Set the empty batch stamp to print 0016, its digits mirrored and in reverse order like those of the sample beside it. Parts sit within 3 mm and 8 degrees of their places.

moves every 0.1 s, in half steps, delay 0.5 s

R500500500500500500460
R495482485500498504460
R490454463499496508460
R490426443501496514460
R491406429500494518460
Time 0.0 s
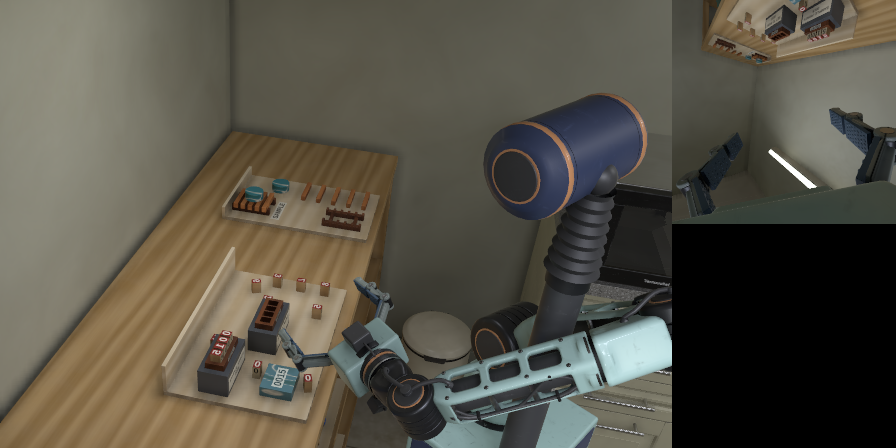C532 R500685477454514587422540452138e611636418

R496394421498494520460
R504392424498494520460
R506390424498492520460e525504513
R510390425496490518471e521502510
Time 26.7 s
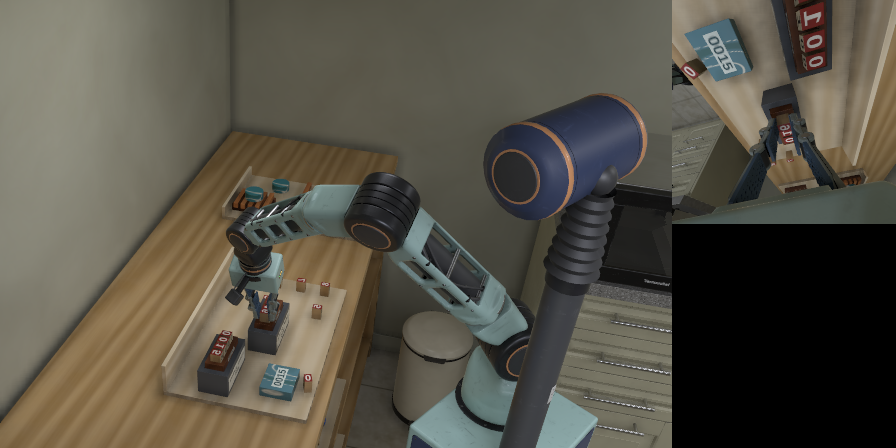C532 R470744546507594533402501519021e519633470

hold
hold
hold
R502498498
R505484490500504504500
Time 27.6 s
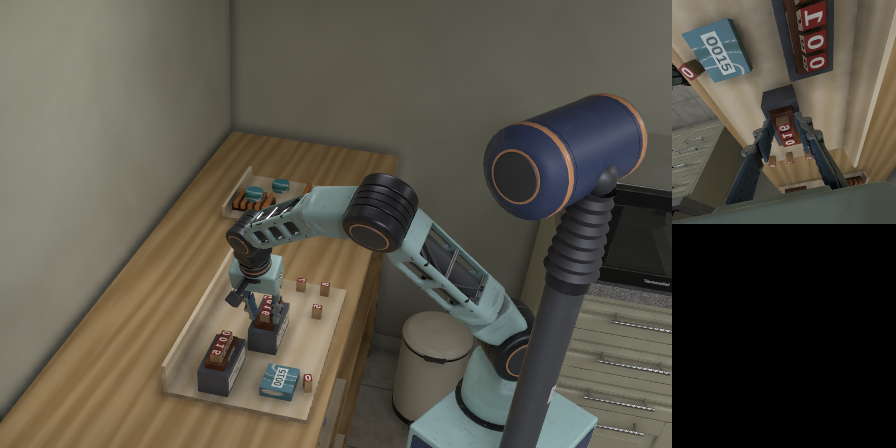C532 R470745546507594533402501519038e518633470

R547510451480572540500
R543518456473574531500
R541524456469576525500e532480517
R542526458468578517500e515492510
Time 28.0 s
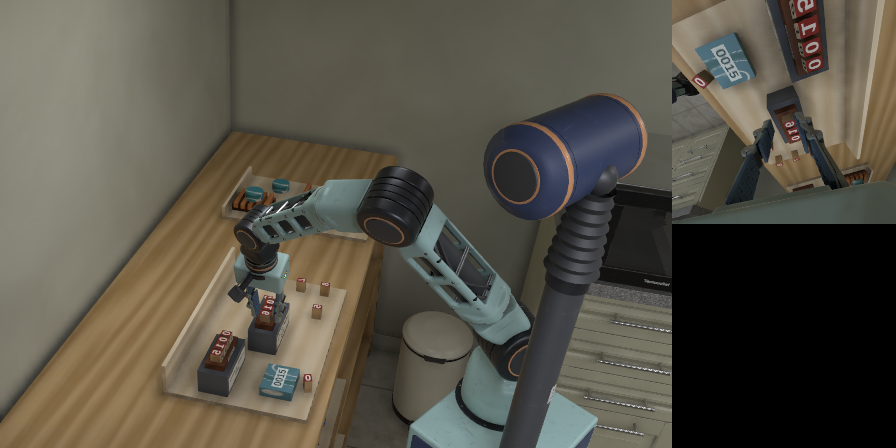C532 R474740540500595531407489535038e529625466

R543528456469576509500e502498502
R541530454474568503500e494502497
R539534456478556498500e491506491
R528528467486536497500e489508493
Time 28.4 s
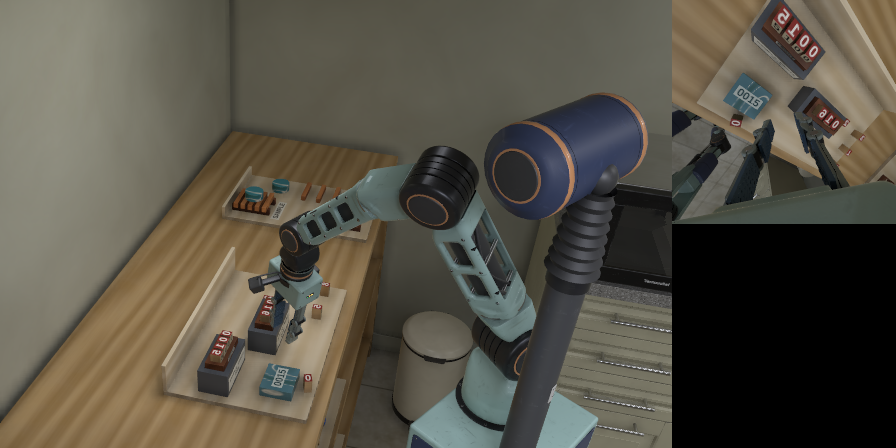C532 R484743529486598517445478581038e540617468

R516520482494516497500
R507512493
hold
R500500500500500500500
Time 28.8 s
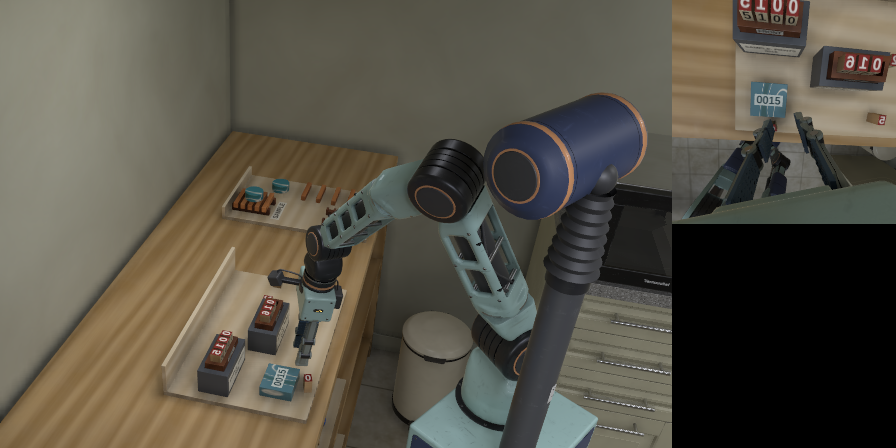C532 R494749520486599504497496600038e540618468

hold
hold
R498510500
R494522499
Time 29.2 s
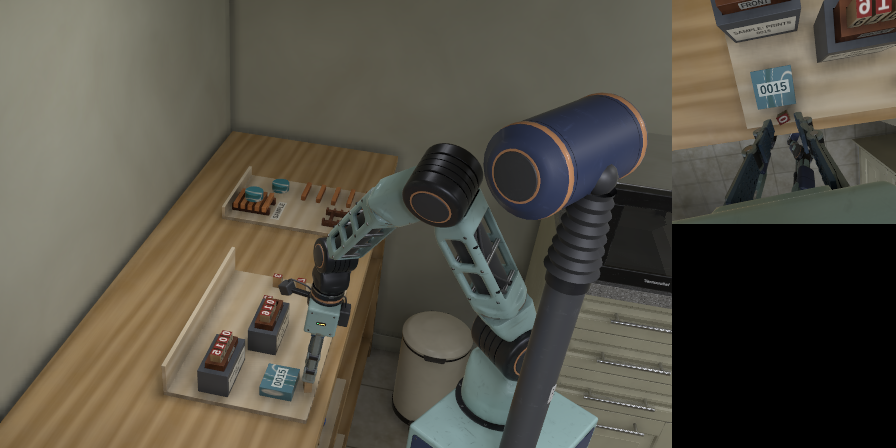C532 R497753516488599501509500600038e538618467

R492528499500502500500
R494524499
R498518500500500502500
R498512500
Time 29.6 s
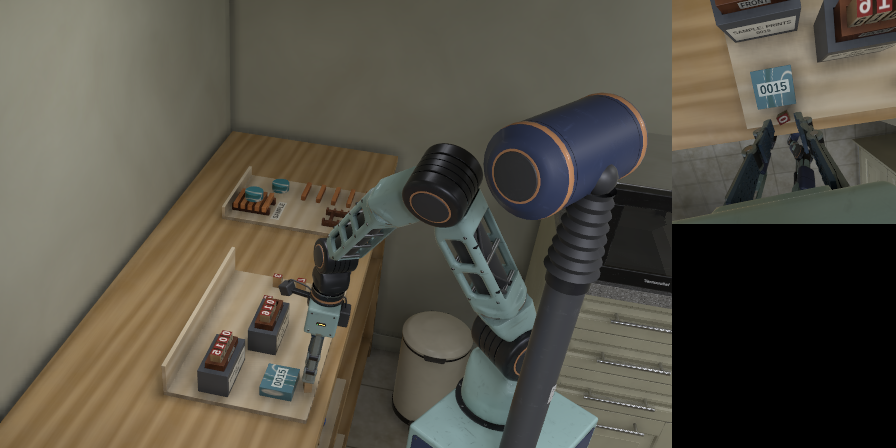C532 R497753516488599501509500600038e538619467

hold
hold
hold
R500500500500500500473
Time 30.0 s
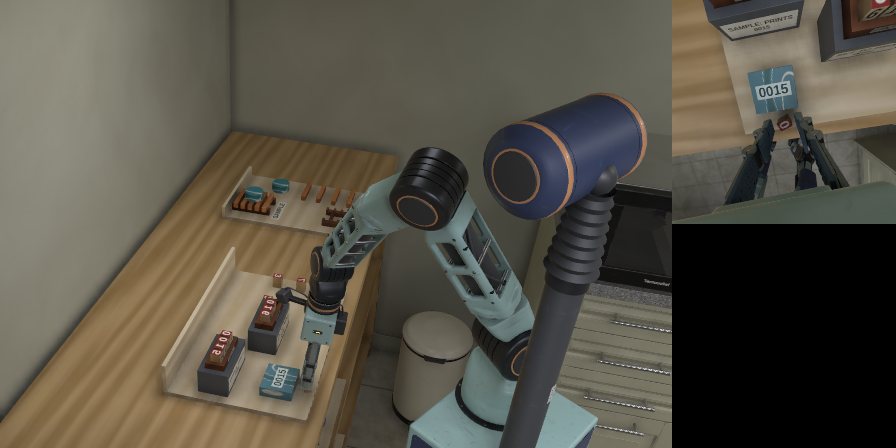C532 R495759516488599501510500600038e533621469

hold
hold
hold
hold
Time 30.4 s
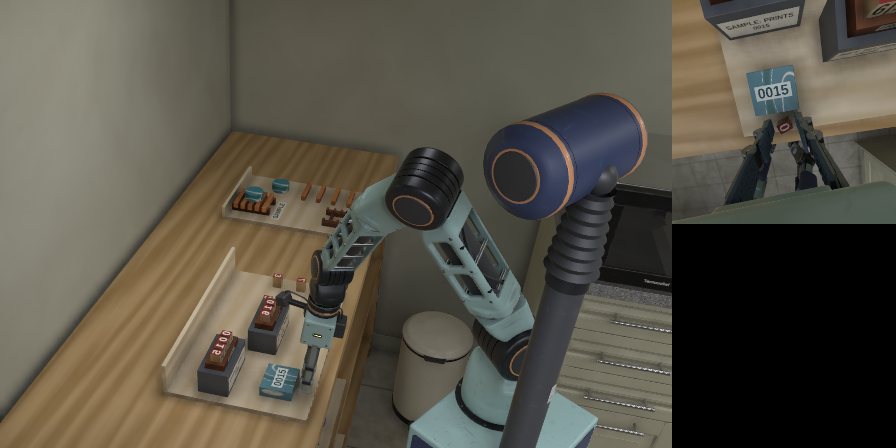C532 R495760516487599501510500600038e533621469

hold
R500498502
R497482510500506500500
R492462523500514500500
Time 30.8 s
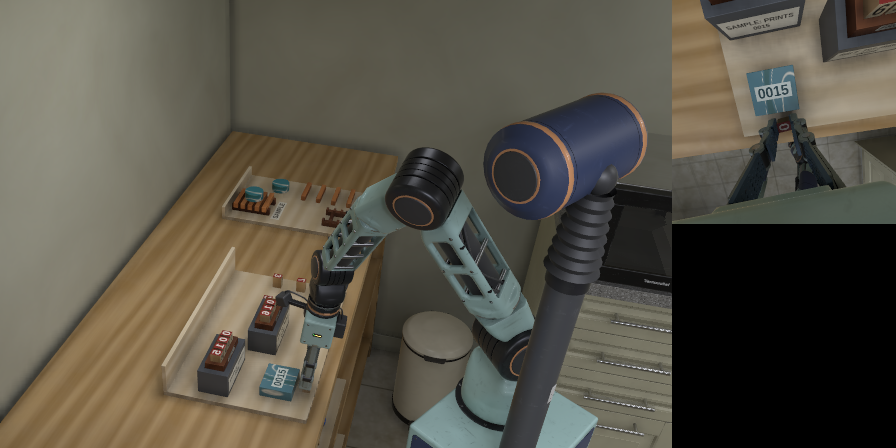C532 R495760516487599501510500600021e533621469

R481442546500536500500e502502476
R471430565500558500500
R467432571502574498500
R467438571502584498500
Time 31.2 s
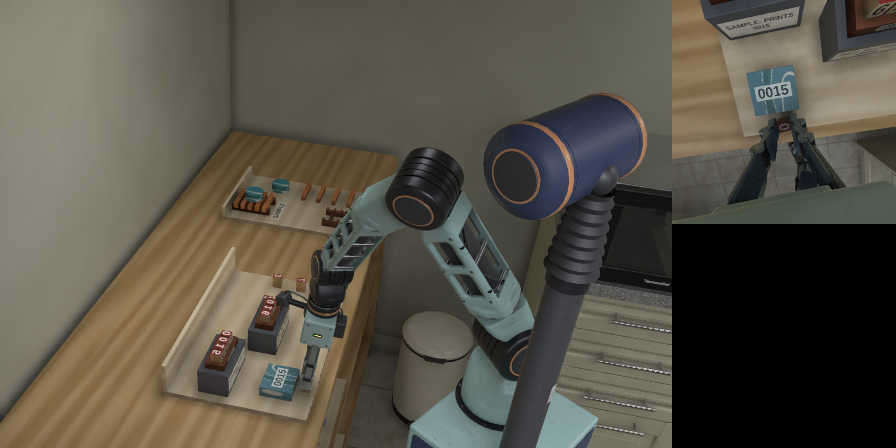C532 R495759516487599501510500599021e534621469

R467446567502586500500e446546474
R469452567502586500500e439554486
R466456573502588500500e435560505
R464462577502584500500e433562525
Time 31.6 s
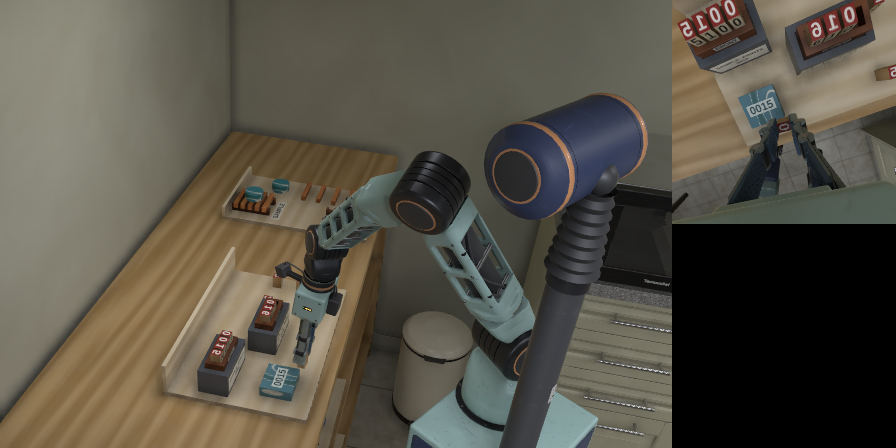C532 R490746527488599504542501591021e532623464

R464478581502578500500e435564546
R466498581502568502500e442562560
R473528566502552502500e452558555
R485550545502534502500e464550541
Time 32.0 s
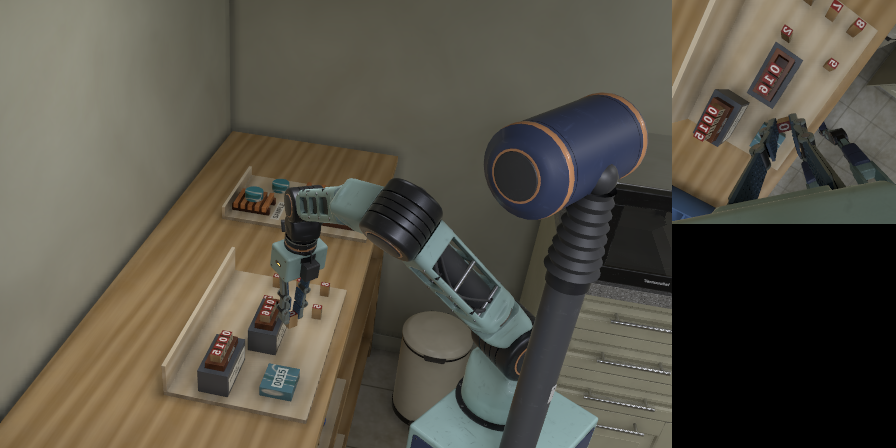C532 R483734542494599510588500547021e519634461

R494548523502518502500
R497532508
R500516502
hold
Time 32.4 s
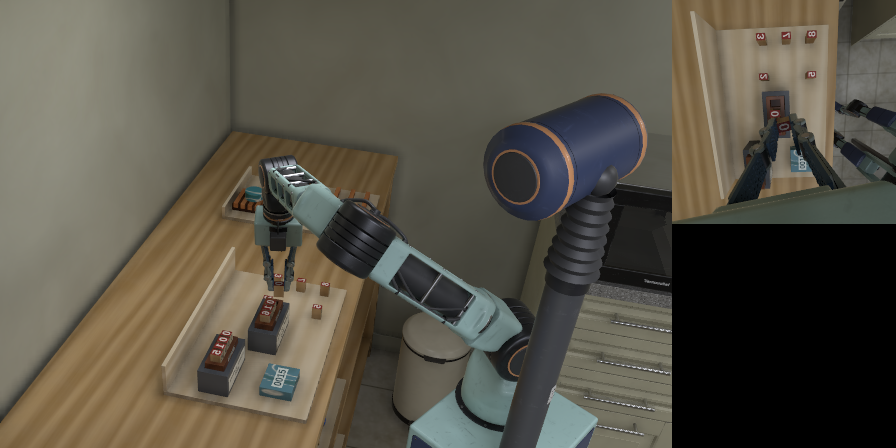C532 R475732560502599511599499489021e506648472

hold
hold
R500502498498498502500
R498506496498496502500
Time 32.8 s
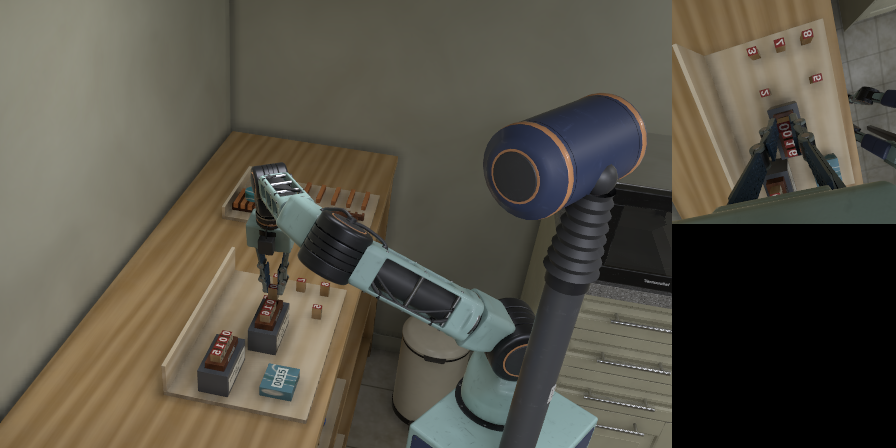C532 R474740564502599512598500481021e503653475

R498510498498496502500
R500510498
R502510500
R500510500
R500510500
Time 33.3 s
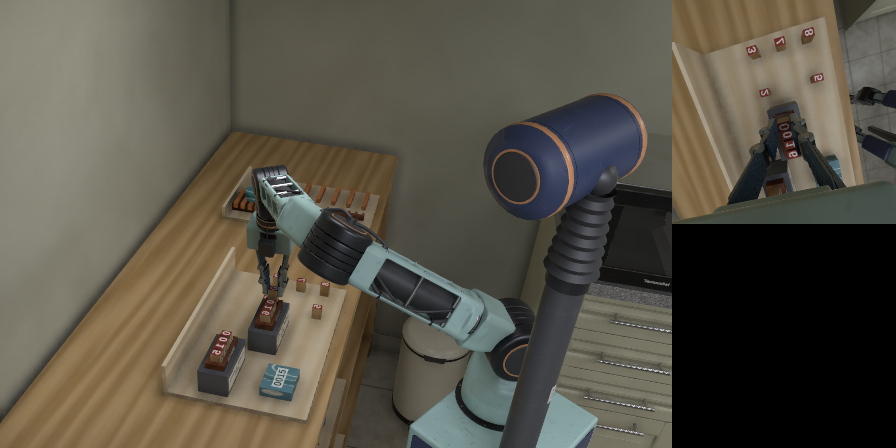C532 R474740563501599511598501482021e503652476

R500510500
R500510500
R500510500
R500508500
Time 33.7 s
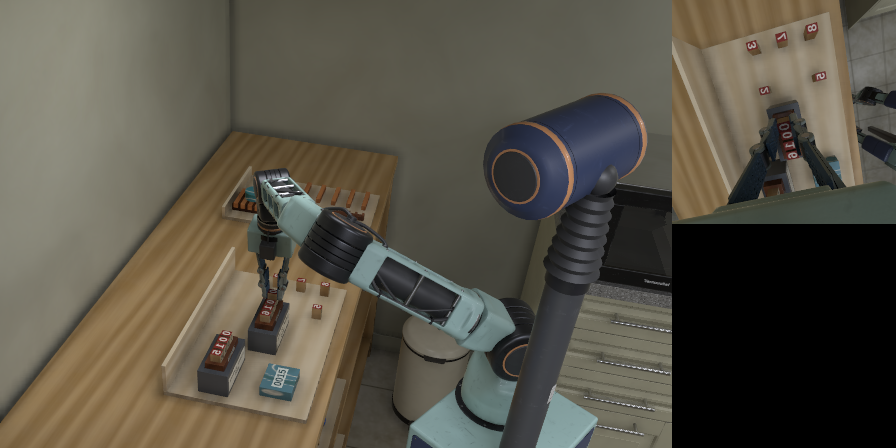C532 R473743563501599510599501484021e503653476

R500506500
hold
hold
R500502500500500500540
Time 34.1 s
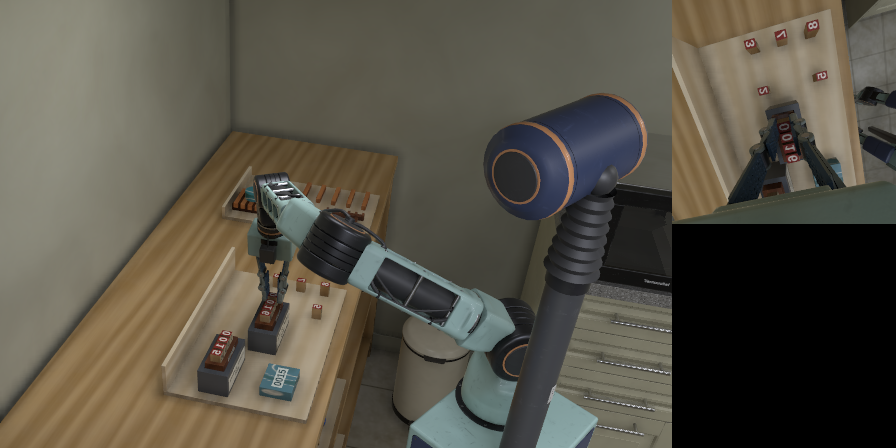C532 R474745563501599510599501483021e502654476

R500502500500500500540
R500502500500500500540
R500500500500500500533
hold
hold
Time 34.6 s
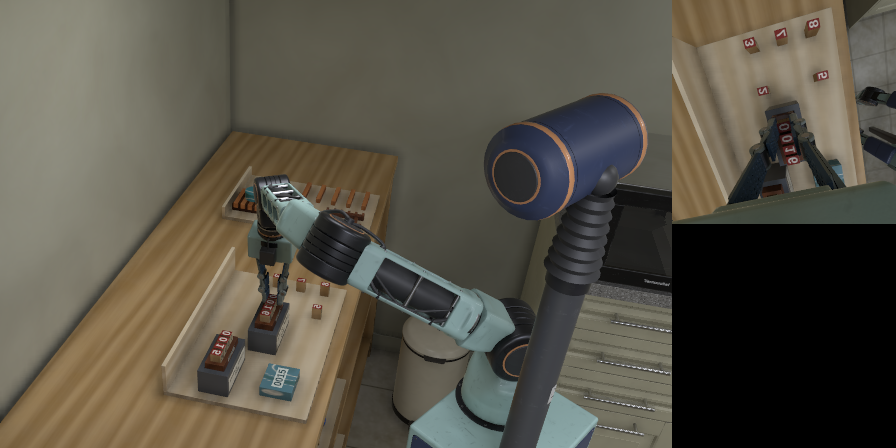C532 R474745563501599511599501483021e502654476

R500492498502500500500
R505474492504500502500
R514450485511500509500e525462454
R527428477518498524500e554430425
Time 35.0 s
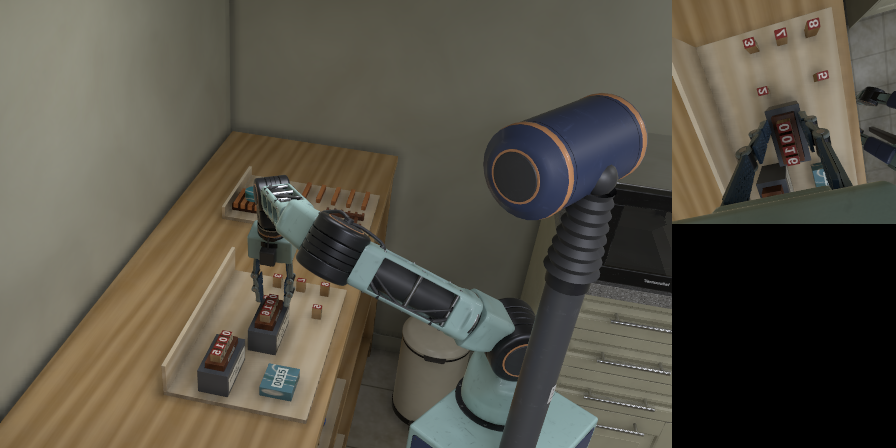C532 R474746563501599511599501483063e502654476

R535422467519496534500
R539434470509498533500
R532454479499498526500
R519476488499498514500
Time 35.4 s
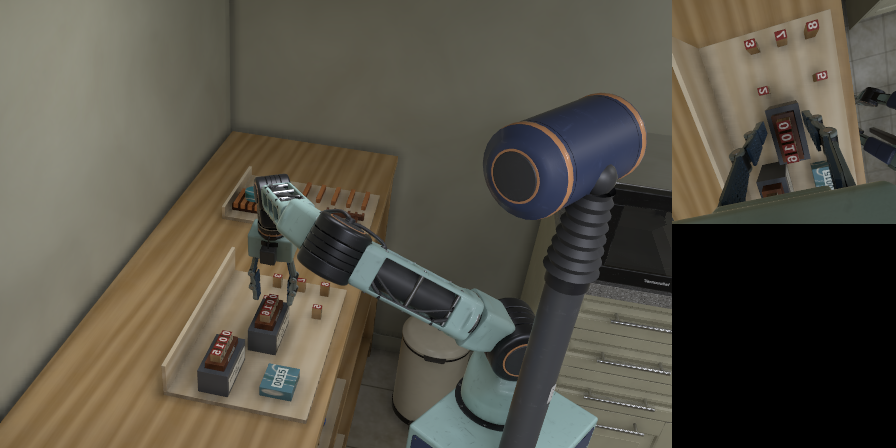C532 R474742562499599513599503483064e505650471

R511490493
R502498496498500500500
R500500500
hold
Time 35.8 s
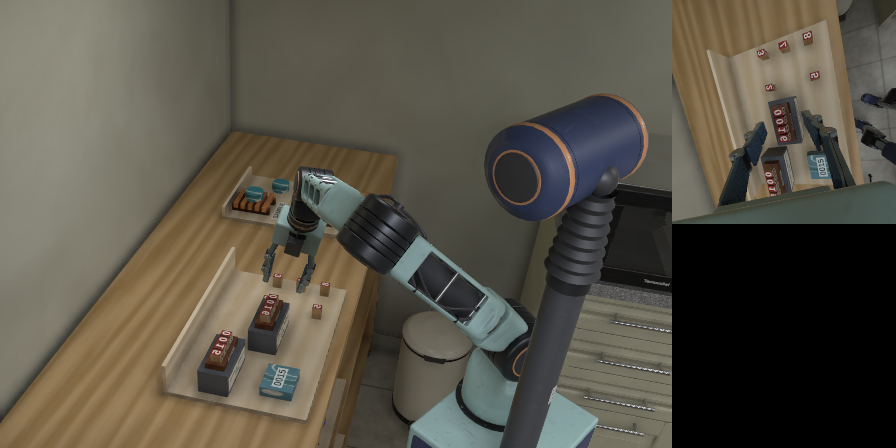C532 R482727556476594522595528486064e523630461

hold
hold
hold
hold
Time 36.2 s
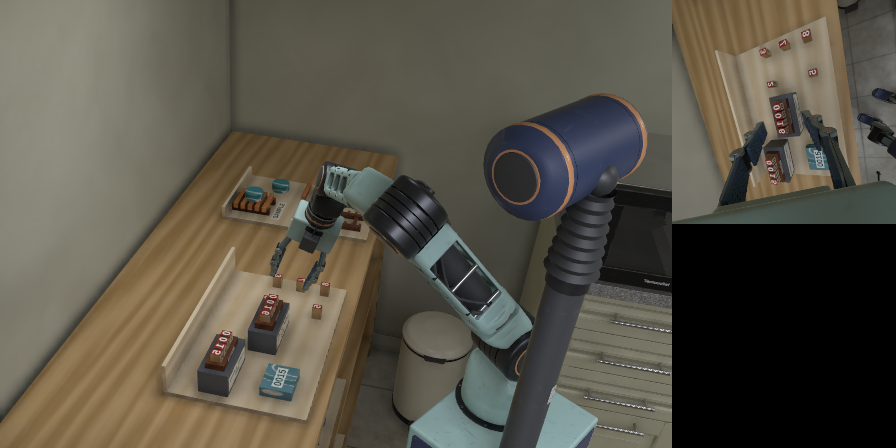C532 R484725555471594521594532486064e526628461

hold
hold
hold
hold
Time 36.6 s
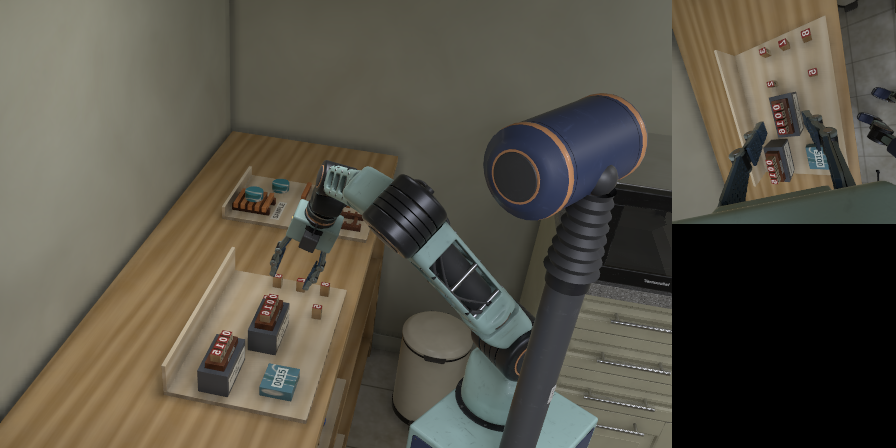C532 R484725555472594521594532486064e526628461

hold
hold
hold
hold
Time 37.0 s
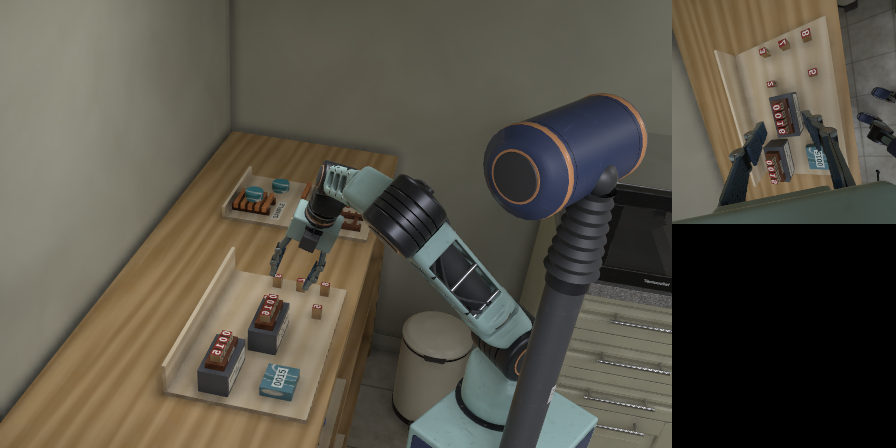C532 R484725555472594521594532486064e526628461

hold
hold
hold
hold
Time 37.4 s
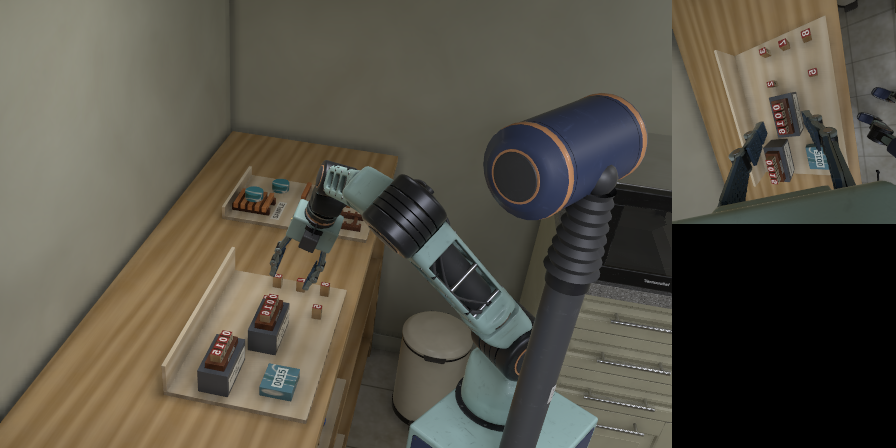C532 R484725555472594521594532486064e526628461

done
